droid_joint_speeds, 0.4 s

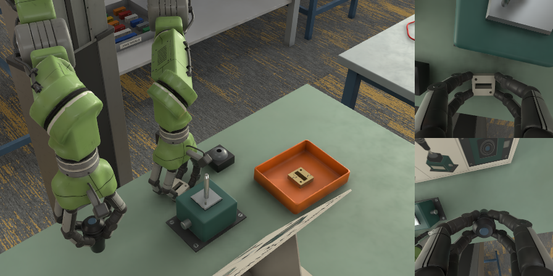R joints 34 -29 82 57 125 141 -155, 394 -405 161, 0 0 -100, -40 -91 0, 12, tips 19 -14 145, 18 15 145, -18 14 145, -18 -13 145. L joints -51 -1 39 55 142 114 -81, 358 -140 14, 0 0 -100, -7 -100 0, 36, tips 18 25 146, 18 -27 146, -18 -26 146, -18 26 146. Torso joints 828. Base. Camera 854 -740 827, -43 62 -65, 82 57 0

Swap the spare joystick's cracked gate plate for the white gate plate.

[0.00, 0.00, 0.00, 0.00, 0.00, 0.00, 0.00, 1.00, 0.000, 0.000, 0.000, 0.000, 0.000, 0.000, 0.000, 0.000, 0.000, 0.000, 0.000, 0.000, 0.00, -0.12, 0.29, 0.08, -0.21, 0.38, -0.21, 0.83, 0.000, -0.004, -0.001, 0.000, 0.004, -0.003, 0.000, 0.003, -0.002, 0.000, -0.003, -0.002, 0.000, 0.000, 0.000, 0.000]
